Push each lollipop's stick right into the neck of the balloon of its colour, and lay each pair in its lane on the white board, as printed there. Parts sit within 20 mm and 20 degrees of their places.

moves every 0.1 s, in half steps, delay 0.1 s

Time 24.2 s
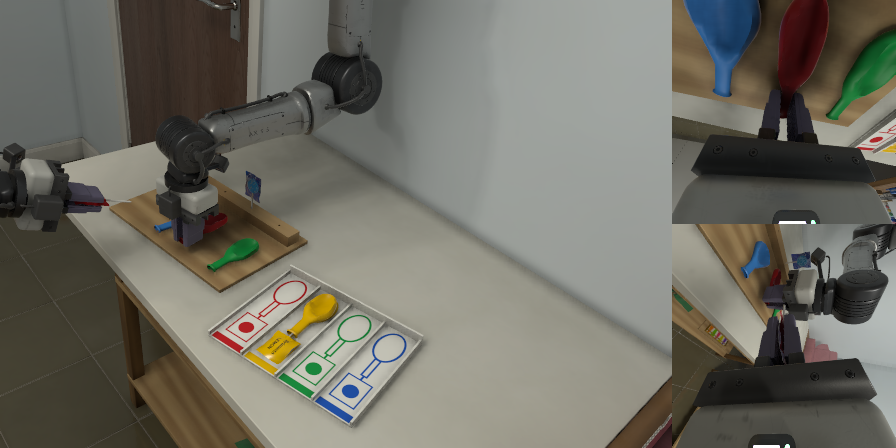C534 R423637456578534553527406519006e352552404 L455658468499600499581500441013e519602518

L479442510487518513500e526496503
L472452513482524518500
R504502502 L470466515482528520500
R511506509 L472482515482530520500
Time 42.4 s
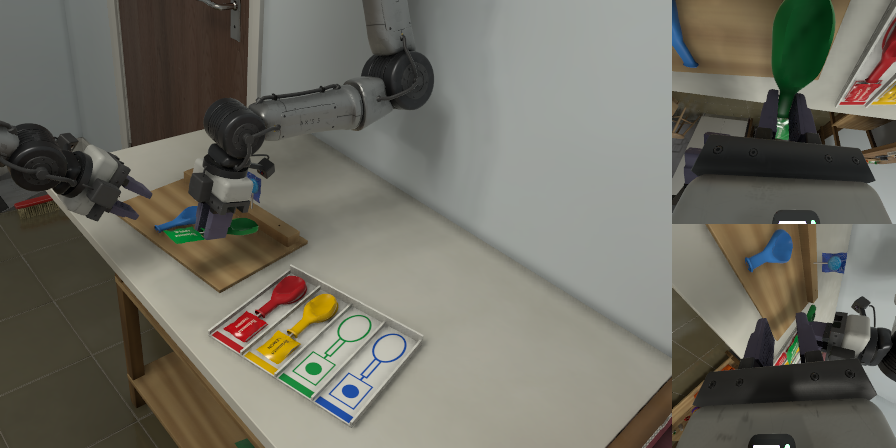C534 R441639463558569544551427546030e360561403 L471648451483597485566500425017e542595509

R565500551473494531500e552584536 L588504429507490491500e535476457
R567498549473494531500 L588508429507488491500e528476461
R565498549473492531500 L586514429507488493500
R565498551473492531500 L586520431507488493500
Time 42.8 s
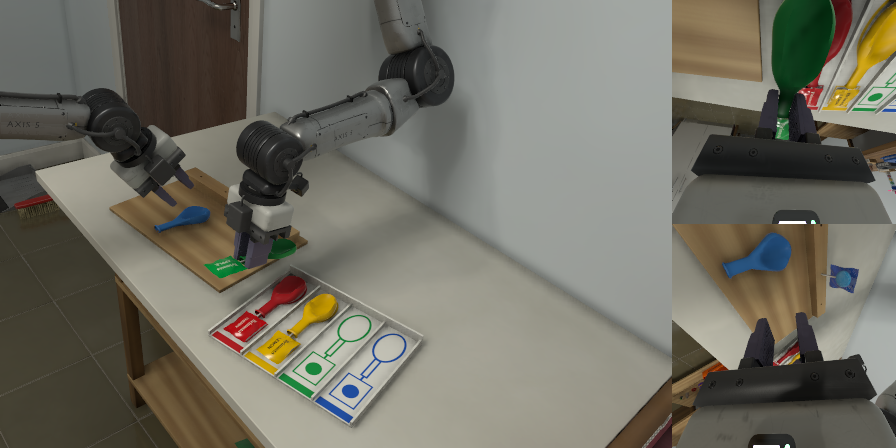C534 R454639473539587532562450560030e373579412 L489650436490599489572500431017e548591501

R565498551473492531500 L586522431507490493500
R565498549473494529500 L586522431507490493500
R563498549473494529500e620570577 L584522431507490493500
R561500551473492531500 L579522436507488493500
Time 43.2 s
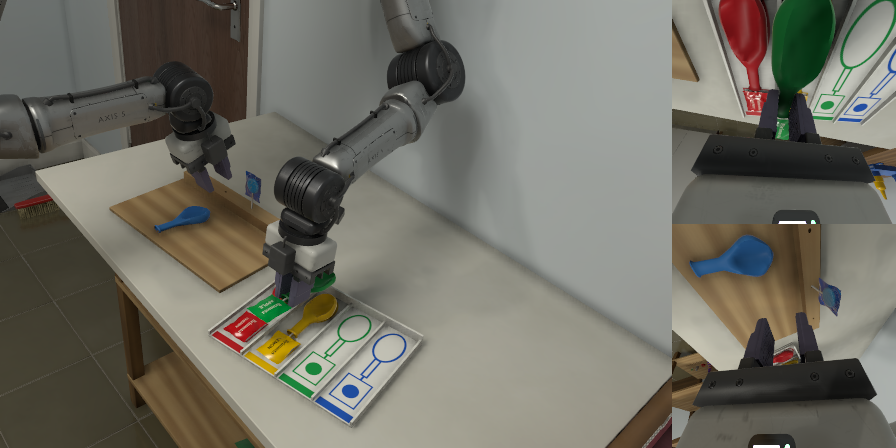C534 R468639484518597516567476570030e395596427 L506654422495600494577500436017e550586492

R557500548473492529500 L570522443507488493500
R545498545479494524500 L551518459507490495500
R534498538486496515500 L531514473506492497500
R520500524493498507500 L513508487
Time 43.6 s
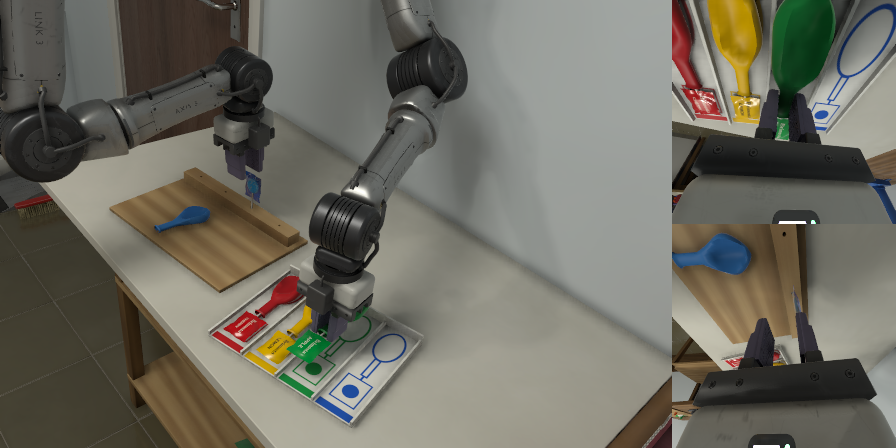C534 R478638493501600501566498575030e414602441 L517658413499600499581500442017e547584484

R511500513 L507504495502498498500
R504500504
hold
hold
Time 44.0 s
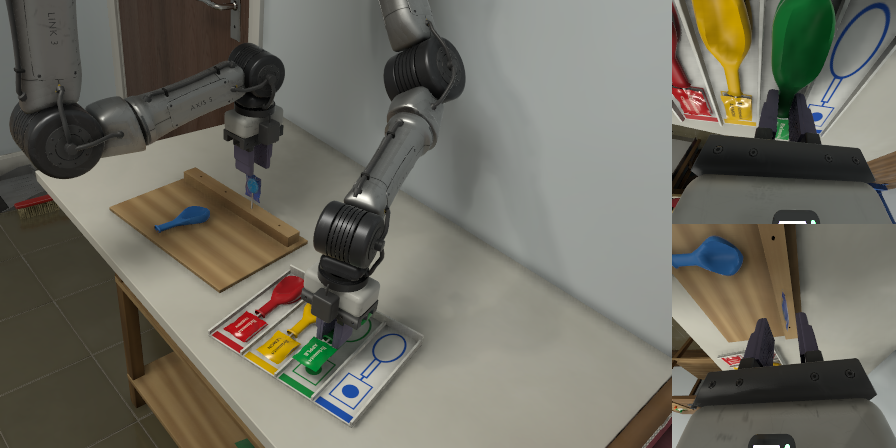C534 R480638495500600500566500575030e417602443 L518659412500600500582500443017e547583483

R500506500 L500506500
R502516502 L500512500
R502534502 L498522502
R502550502e502500496 L498530502
R500556500 L498530500
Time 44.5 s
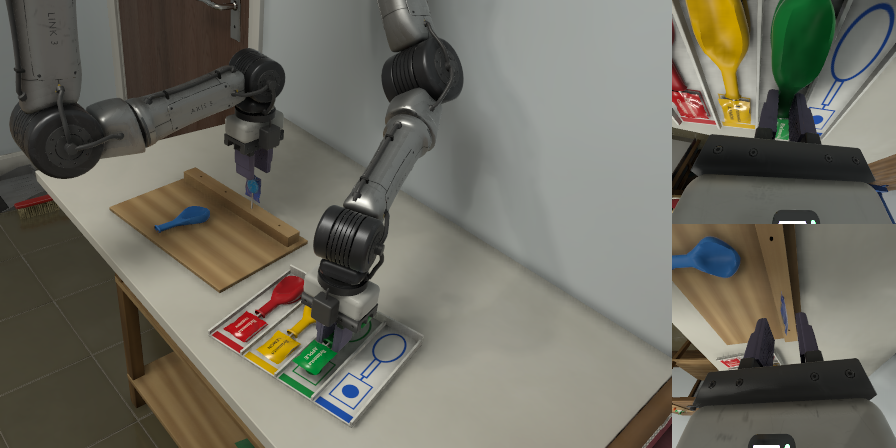C534 R480643495500600500566500575030e417603443 L518662412500600500582500443017e545584483

R500552498500500500470 L500522500498500500513
R500534500
R500516502
R500504500 L500500498
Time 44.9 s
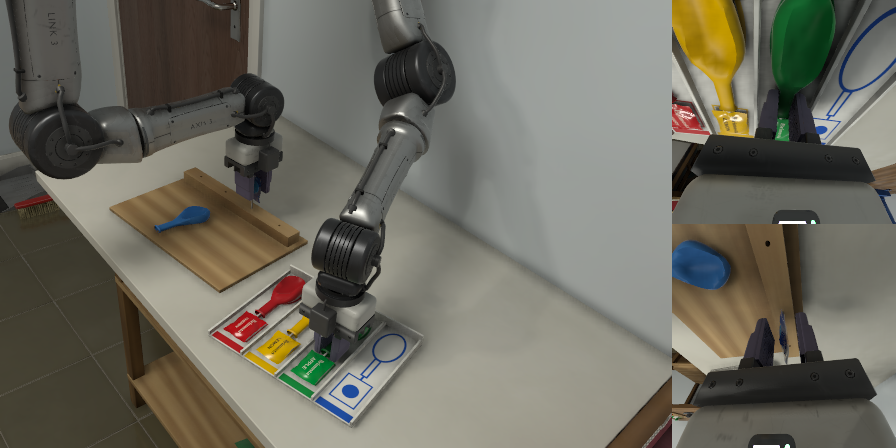C534 R480652495500600500566500575030e417603444 L518666413500600500582500443017e543585483

L500498498
L500492498
L500482500
R502498502 L500464500
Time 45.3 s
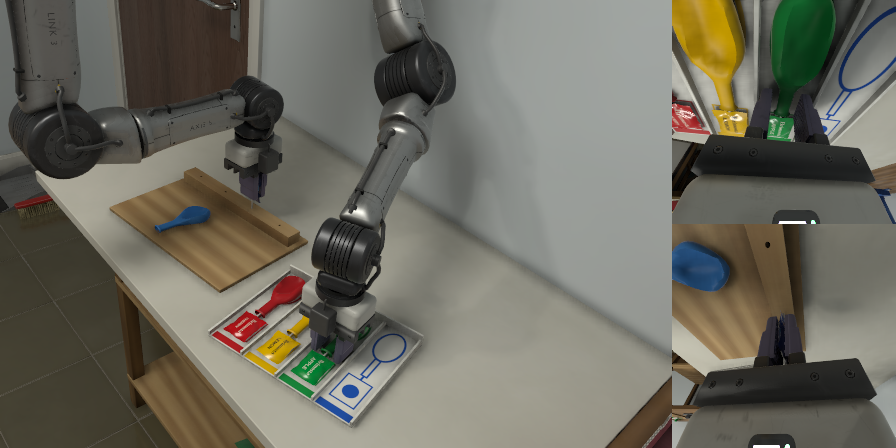C534 R480652495500600500566500575006e416603443 L518665412500600499582500443030e544585483

R500490500 L500448500e532486503
R500470500 L500436500
R500452500 L498436504502502500506
R500442500 L487450513502504500500
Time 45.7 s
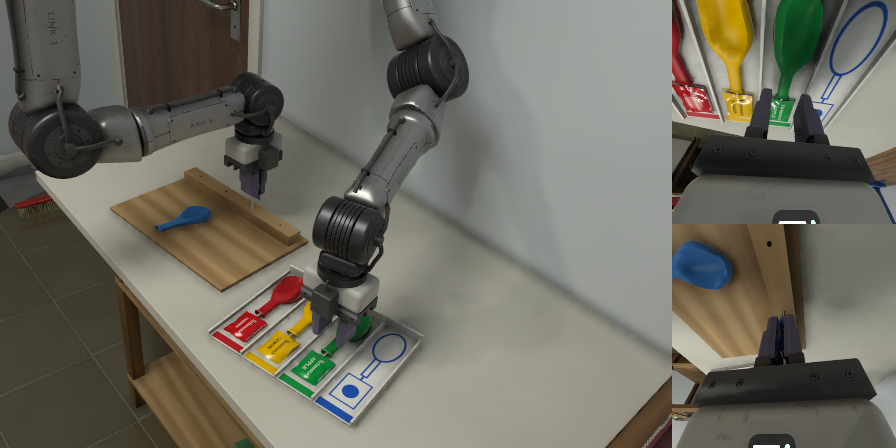C534 R480648495500600500566499575006e416602443 L518654412500600499582500443030e551582484

R498442500e504500496 L471468523500506500500
R488460495505502494500e488498485 L454486539500506500500
R479482488511504487500 L436494552500506500500
R458498475518506480500 L423502560502506500500
